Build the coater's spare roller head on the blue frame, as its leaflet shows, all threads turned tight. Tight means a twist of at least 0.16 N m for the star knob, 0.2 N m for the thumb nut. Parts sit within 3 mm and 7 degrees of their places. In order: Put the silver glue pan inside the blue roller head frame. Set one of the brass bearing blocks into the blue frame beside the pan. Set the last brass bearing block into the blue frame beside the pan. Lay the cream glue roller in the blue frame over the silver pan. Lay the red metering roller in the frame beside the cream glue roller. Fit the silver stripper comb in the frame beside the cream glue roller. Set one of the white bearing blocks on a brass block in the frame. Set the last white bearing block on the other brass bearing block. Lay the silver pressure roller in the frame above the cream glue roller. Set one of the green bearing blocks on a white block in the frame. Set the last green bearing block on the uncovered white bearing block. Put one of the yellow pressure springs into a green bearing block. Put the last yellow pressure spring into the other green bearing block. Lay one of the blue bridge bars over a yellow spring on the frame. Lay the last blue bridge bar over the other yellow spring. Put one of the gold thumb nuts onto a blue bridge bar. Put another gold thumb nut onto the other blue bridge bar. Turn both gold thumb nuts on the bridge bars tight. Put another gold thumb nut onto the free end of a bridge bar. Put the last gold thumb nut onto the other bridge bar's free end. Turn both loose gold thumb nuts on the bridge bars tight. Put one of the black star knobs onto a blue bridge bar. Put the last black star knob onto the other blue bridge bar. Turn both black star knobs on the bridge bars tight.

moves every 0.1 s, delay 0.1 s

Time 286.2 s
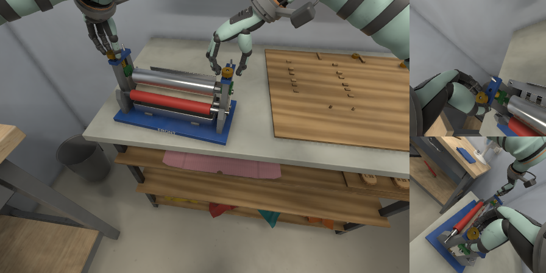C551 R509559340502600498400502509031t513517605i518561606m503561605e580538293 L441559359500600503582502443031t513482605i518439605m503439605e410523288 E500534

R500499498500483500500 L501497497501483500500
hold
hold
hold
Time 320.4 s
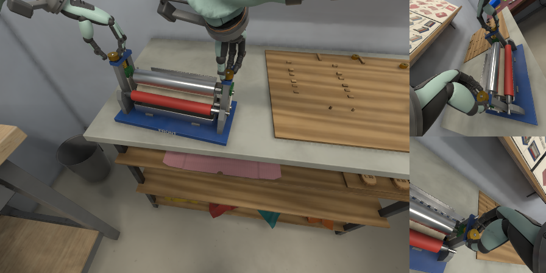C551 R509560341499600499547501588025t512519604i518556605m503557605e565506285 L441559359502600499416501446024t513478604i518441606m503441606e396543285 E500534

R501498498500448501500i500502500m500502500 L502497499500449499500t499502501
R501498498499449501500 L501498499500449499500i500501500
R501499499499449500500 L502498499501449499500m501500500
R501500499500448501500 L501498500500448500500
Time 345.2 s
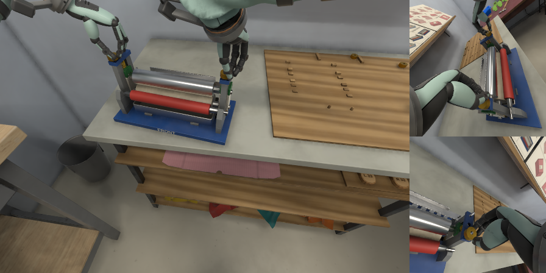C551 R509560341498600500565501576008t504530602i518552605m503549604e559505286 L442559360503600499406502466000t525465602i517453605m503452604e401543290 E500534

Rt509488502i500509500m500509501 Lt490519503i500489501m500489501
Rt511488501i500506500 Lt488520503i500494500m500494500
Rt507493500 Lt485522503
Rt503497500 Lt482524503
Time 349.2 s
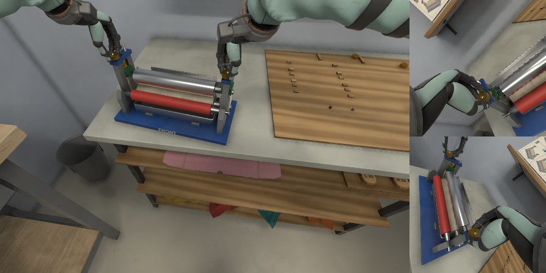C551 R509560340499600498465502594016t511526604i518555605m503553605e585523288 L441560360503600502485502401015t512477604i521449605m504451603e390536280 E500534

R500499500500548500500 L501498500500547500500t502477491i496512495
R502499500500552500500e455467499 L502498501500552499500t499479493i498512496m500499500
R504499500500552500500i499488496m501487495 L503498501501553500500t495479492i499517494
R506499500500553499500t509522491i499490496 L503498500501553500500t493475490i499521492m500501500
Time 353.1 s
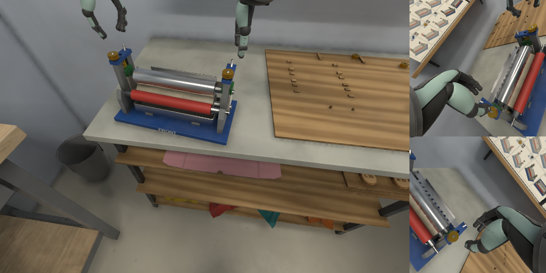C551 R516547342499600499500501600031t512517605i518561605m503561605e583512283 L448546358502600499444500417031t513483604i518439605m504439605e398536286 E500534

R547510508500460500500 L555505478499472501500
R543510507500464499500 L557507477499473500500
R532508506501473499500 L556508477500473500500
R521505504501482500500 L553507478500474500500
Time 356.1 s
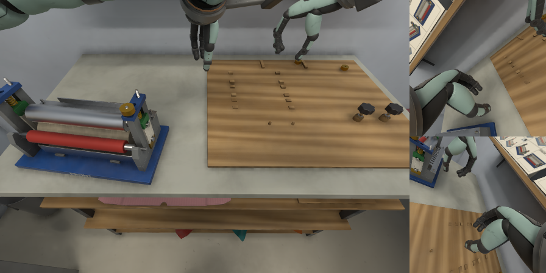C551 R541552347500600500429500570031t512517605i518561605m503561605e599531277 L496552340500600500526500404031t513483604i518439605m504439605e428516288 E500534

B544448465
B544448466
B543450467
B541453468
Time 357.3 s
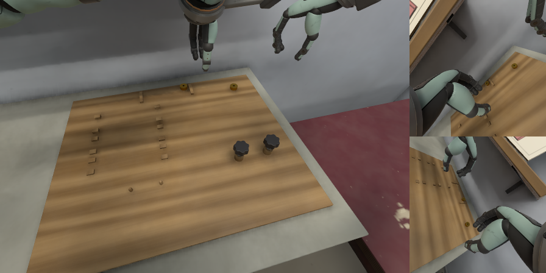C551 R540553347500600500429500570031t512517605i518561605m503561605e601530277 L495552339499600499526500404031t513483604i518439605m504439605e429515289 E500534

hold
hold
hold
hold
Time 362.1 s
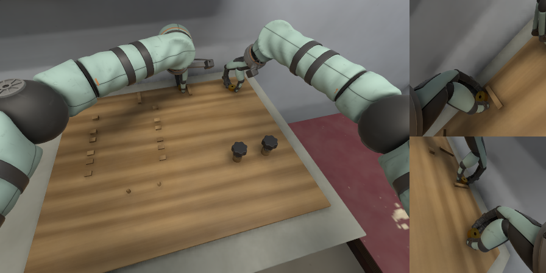C551 R518598378500600500430500571019t513523604i518554605m503554605e568555296 L478598378500600500525500403021t513477605i518443605m504444605e433550298 E500534

Ri500493498 Lt500492498i500505499m500503499
Rt501508498m500498499 Lt500493498i500506499m500504499
Rt501507498i500494498m500499499
Rt500505499i500495499 Lt500492498
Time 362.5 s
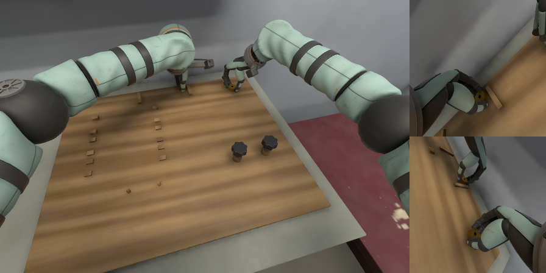C551 R518598378500600500430500571019t513523604i518554605m503554605e568555296 L478598378500600500525500403018t513475604i518445605m503445605e433550298 E500534

R500495497t500504499i500496499 L499496497t500491498i499506498m500504499
R499492495t500505499 L499493495
R496487489t501505499i499495499 L500492487t501491498
R494482482e512489498 L500493477500499500500
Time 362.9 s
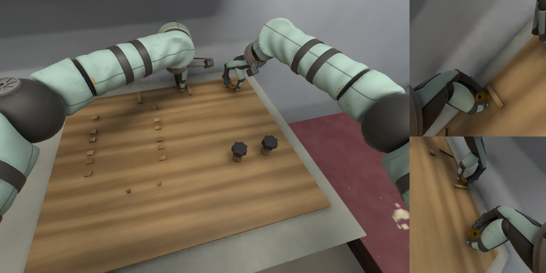C551 R518596376500600500430500571019t512522604i518554605m503554604e569554296 L478596377500600500525500403018t512476604i518446605m503445605e433549298 E500534

R492475472t501506499 L496490467500498500500
R488468464 L492486461500497500500e473487495
R486463458500497500500 L485482462499495500500
R485460454499494500500t501505499 L478477465499493500500
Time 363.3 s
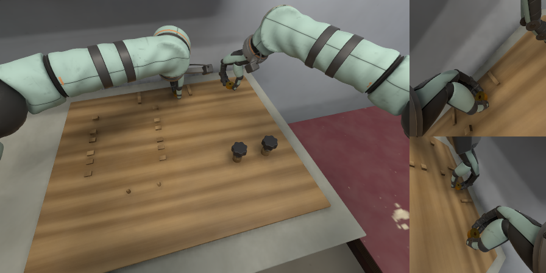C551 R514585364500600501429499571019t512522604i518554606m503554604e579548294 L475592363500600501529501404018t513476604i518446605m503445605e421545296 E500534

R484461454499487500500t501504499i500496499m500500501 L470472466499490500500
R484460454499479500500t501503499 L464468465499487500500
R485459454499470500500i500497499m500501500 L462465463499486500500i500504499
R485461455499463500500t501502500 L462463462499486501500t500492498
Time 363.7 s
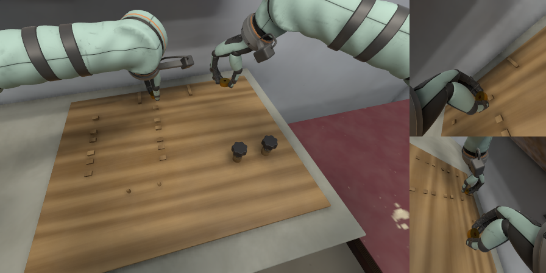C551 R507568344500600501414500551020t512522604i518554606m503554605e585539291 L462580348501600502544501410018t513476604i518446605m503445605e407535290 E500534

R486464459499464500500 L461464463498486501500
R488469465499469500500t500506499i500495499m500499500 L461464463498486500500
R491477475499477500500t501510497i500494498m500498499 L462464463499486500500
R495485484499485500500 L463465464499486501500
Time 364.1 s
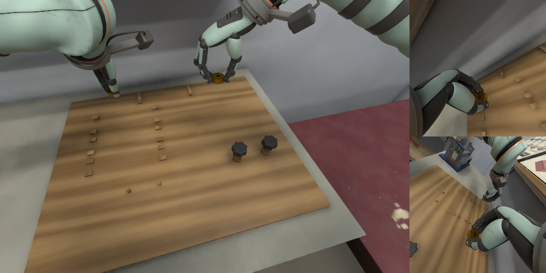C551 R502554328501600501400501505020t512522605i518554606m503555605e583535291 L445565332501600501561500421018t513476604i518445605m503445605e394521278 E500534

R498492491500492500500t501508498i499493498m500498499 L468470468499488501500
R500496497500497501500t501508498m500497500 L474475474499490501500
R500498499t501512497i499490497m501496499 L483482482499493501500
L490488490499496500500
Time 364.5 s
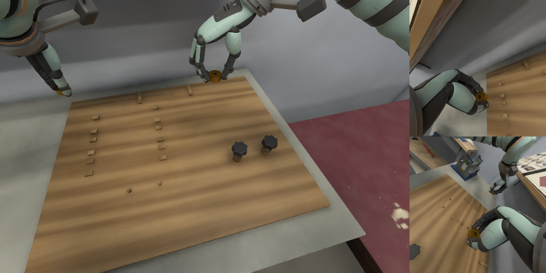C551 R501552326500600500400500494018t513523604i518554605m503554605e581534292 L432554320500600501573501432018t513476604i518445605m503445605e386513265 E500534

Rt501511497 L495493495499498500500
Rt501509498i499492498m500498499
Rt501508498i499493498
Rt501507499i499494499m500498500
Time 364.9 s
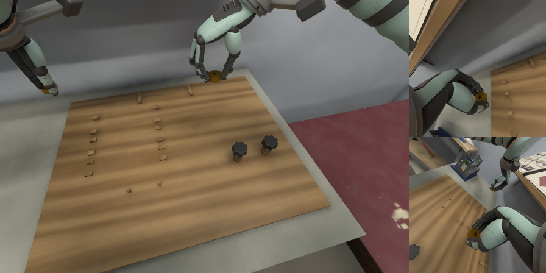C551 R501552325500600500400500494018t513523604i518553605m504554605e581534292 L429552318500600500575500434018t513476604i518445605m503445605e384512262 E500534

Rt501506499i500495499m500499500
hold
R502498499t500504500i500496499 L502498499
hold
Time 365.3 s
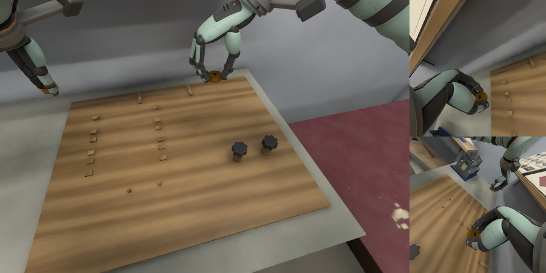C551 R501552325500600500400500494019t513522604i518554606m503554605e581534292 L430552318500600500575500434018t513476604i518445605m503445605e384512262 E500534

R502499499t500503500i499497499m500500499 L502498499
Rt500503499m500501500
Rt501502499i500498499
hold
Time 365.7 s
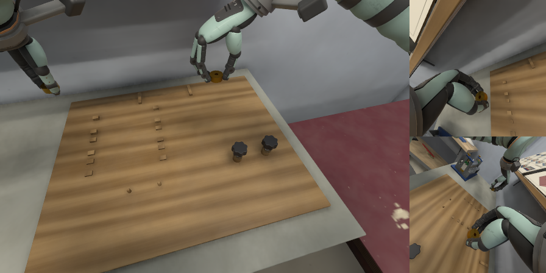C551 R501552326500600500400500494020t512522605i518554606m503554605e581534292 L430552318500600500575500434018t513476604i518445605m503445605e384511262 E500534

B499502501
Rt500505499i500497499m500499500 B494507505
Rt500505499 B487514512
B481522518
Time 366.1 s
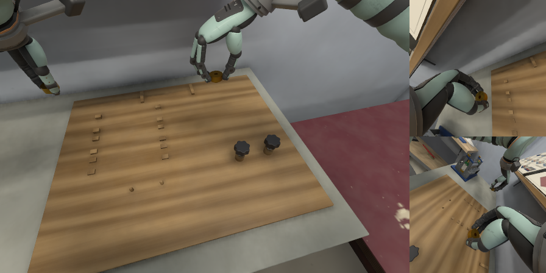C551 R501552325500600500400500494019t513522604i518553605m503555605e581534291 L430552318499600500575500434018t513476604i518445605m503445605e384511262 E500534

B475529523
B469536527
Rt500505499i499497499m500498499 B464541532
R499498498 L499498498 B461544535
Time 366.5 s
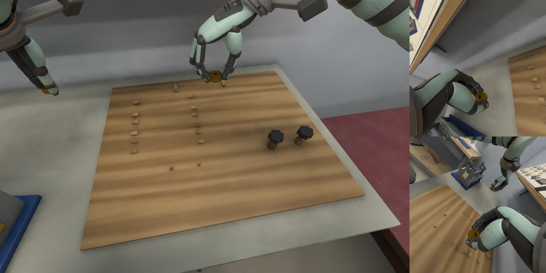C551 R501552325500600500400500494019t513522604i518553605m503555605e584534292 L430552318500600500575500434018t513476604i518445605m503445605e387511264 E500534

B458547538
Rm500499500 B457549539
Rt501506499 B456549540
Ri500496500 B456549540
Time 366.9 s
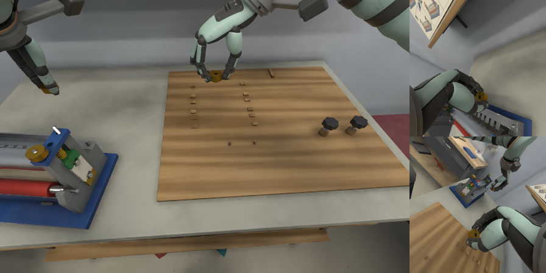C551 R501552325500600500400500494019t512522604i517553605m503554605e586534293 L430552318500600500575500434018t513476604i518445605m503445605e388511266 E500534

B457547538
Rt500504499i500496499m500498499 B460545536
Rt500503499 B464541533
Ri500497499 B469536528
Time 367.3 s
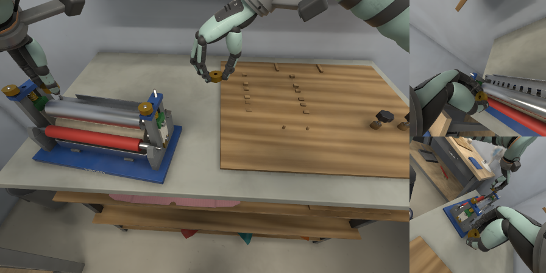C551 R501552326500600500400500494018t513523604i518553606m503554605e585534293 L430552318500600500575500434018t513476604i518445605m503445605e389512266 E500534

Ri500498500m500499500 B474529523
Rt500503500 B480523519
Rt500504499 B486516513
Rt500503500 B493509507
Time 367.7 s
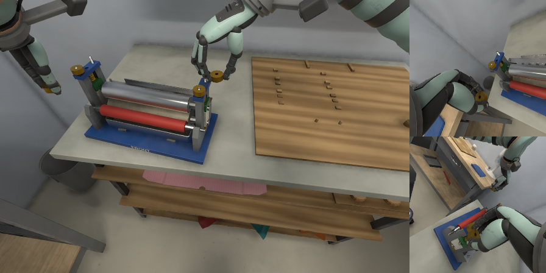C551 R502552326500600500400500494019t513522604i518553606m503554605e584535293 L431552319500600500575500434018t513476604i518445605m503445605e387512265 E500534

Ri500498499
Rt500502500
hold
Ri500499500
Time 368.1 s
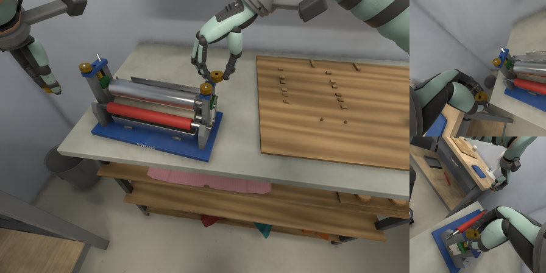C551 R501552326500600500400500494019t513522605i518553606m503554605e581534292 L430552318500600500575500434018t513476604i518445605m503445605e385511262 E500534

Rt500502500
hold
hold
hold
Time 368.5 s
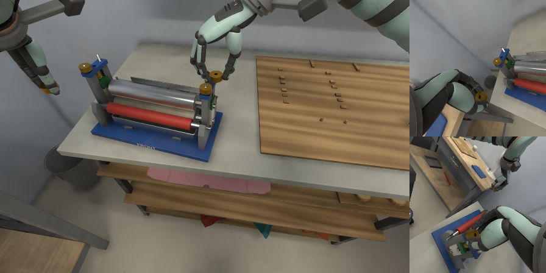C551 R501552325500600500400500494020t512522605i518553606m503554605e581534292 L430552318500600500575500434018t513476604i518445605m503445605e385511262 E500534

hold
hold
R500498503500496500500m501500500 L501497503500497500500
R500497509500492500500 L501497509500492500500
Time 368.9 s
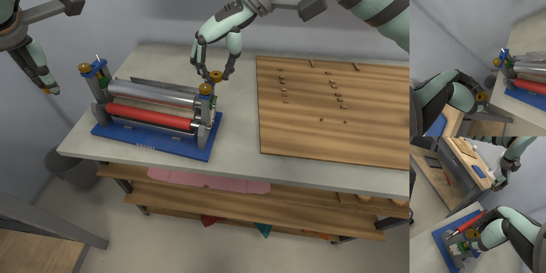C551 R501552326500600500400500494020t512522605i518553606m503554605e581534292 L430552318500600500576500435018t513476604i518445605m503445605e384511262 E500534

R499498518500485500500 L503497520500485500500e522488516
R498498525500480500500 L504495530500479500500e534481520
R498502523501480500500 L504495540500474501500e547478525
R498506517501484500500 L504495547501471501500e558481529
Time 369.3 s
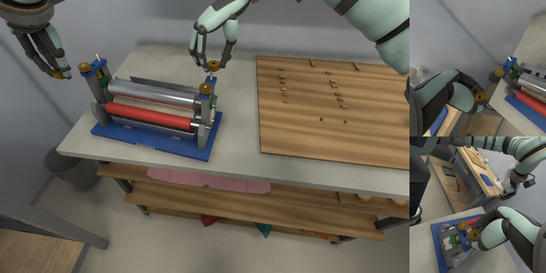C551 R500551335500600499405500470020t512522605i518553606m504555605e571534295 L431551329500600499590499456018t513476604i518445605m503445605e394506268 E500534

R500506509501491500500e475506504 L504495551502475501500e560495532
R501504502501496500500e487509503 L503498550502482500500e554513535
L502505541501489500500
R500499499 L501510529
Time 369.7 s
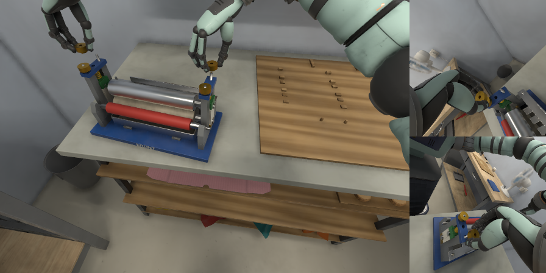C551 R500555338500600500409500458020t512522605i518553606m504555605e561536297 L432550351500600499599499489018t513476604i518445605m503445605e417503280 E500534

L500509515502499501500
L500507505
hold
hold
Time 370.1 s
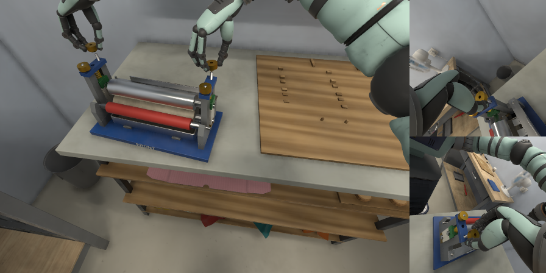C551 R500554338500600500409500458020t512522605i518553606m504555605e561536297 L432554358500600500600500491018t513476604i518445605m503445605e424509286 E500534

hold
hold
hold
hold
R500498497
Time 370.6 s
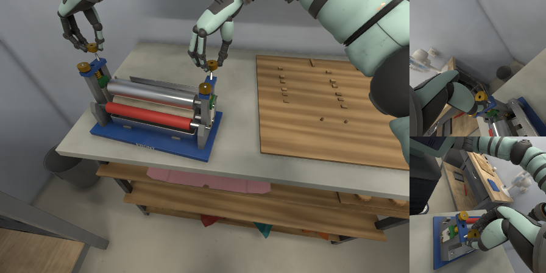C551 R500554339500600500409500458020t512522605i518553606m504555605e561536297 L432554358500600500600500491018t513476604i518445605m503445605e424509286 E500534

L499499498
hold
L500498498
hold
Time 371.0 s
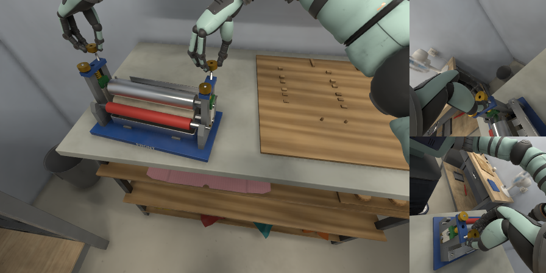C551 R500554338500600500409500458020t512522605i518553606m504555605e561536297 L432554358500600500600500491018t513476604i518445605m503445605e424509286 E500534

L501499498
R501499497501500502500 L502501498
R501501496503500504500 L502503498500501500500
R501504496503500504500 L502506498
R501507497 L501508498
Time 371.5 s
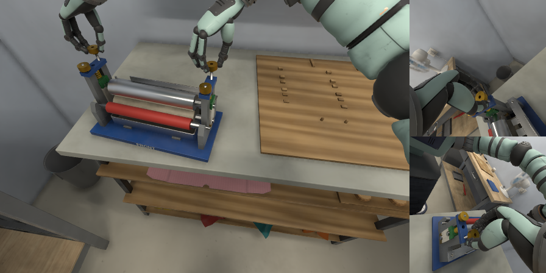C551 R500555338497600502409498458020t512522605i518553606m504555605e563538297 L433556358500600500600500490018t513476604i518445605m503445605e424509287 E500534

R501508498 L500506498
R500507499 L500502498
R500503498
L500499498
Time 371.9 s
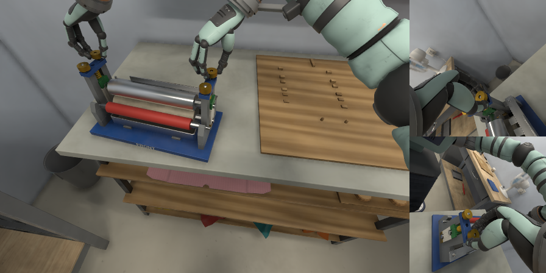C551 R500559338495600503409497458020t513522605i518553606m504555605e566541297 L433559358499600500600501490018t513476604i518445605m503445605e423510287 E500534

hold
hold
R500499499500506500500 L501499498500506501500
R500499499500514500500 L501499498500513501500
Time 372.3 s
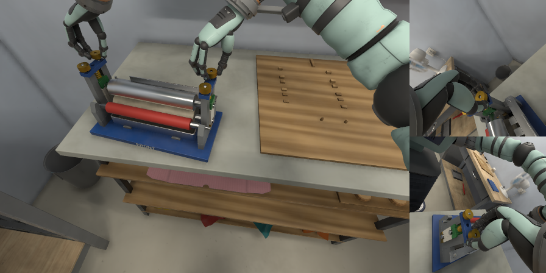C551 R500559338495600503409497459020t512522605i518553606m504555605e566541297 L433559358499600500599501489018t513475604i518445605m503445605e423510287 E500534

R500499498500524500500 L500499498500523500500
R500499498500533500500 L500499498500533499500i499506499
R500498499500542500500 L501499498500542499500
R499498499500548500500 L501499498500549499500
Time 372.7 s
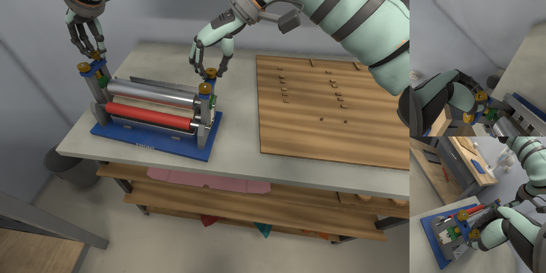C551 R500559337498600505400498500020t512522605i518553606m504556605e574542295 L433559358499600500587501450018t513475604i518445605m503445605e413511284 E500534

R499499499501550501500 L501499498500551500500
R500499499501551501500t501501499 L501499498501552500500t499494499i500505499
R500498499500551500500 L501499498500552499500t499495499m501503499
R500498500500552500500 L500499498500552499500t499496499i500504499
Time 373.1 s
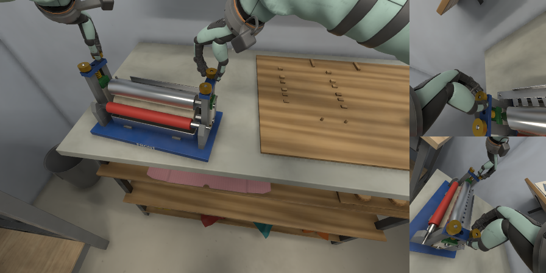C551 R499559338502600506428497569020t512522605i518553606m504556606e583534291 L433559357499600500527501404018t513475604i517445605m503445605e394518277 E500534

R501498500500552500500 L500499498501552499500t499497499i500503499m501502499
R502498500500552500500t500501500 L501499498501552500500t499498499
R502498500500552500500t500502500i499497499 L501499498500552500500i500502499
R502498500500552499500t500503500m499496499 L501498498500552499500t500495499i500504499
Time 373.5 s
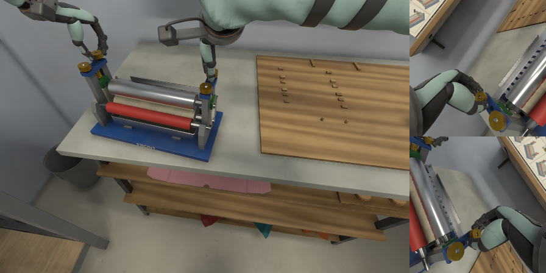C551 R499559338504600502499498600020t513523604i518554606m504557606e572518290 L433559357500600500451500413019t513476604i517445605m504445605e386527273 E500534

R502498499500552499500 L500498498500551499500t500490498i500506498m500504499
R502497498500551499500t500502500i500497499m500498499 L501498498500550500500t500487497i500508498m500505499
R502497498500542499500t500501499 L501498498500542500500e540511531
R502497497500531499500i500497499 L502498498500531500500t500489497e540510527
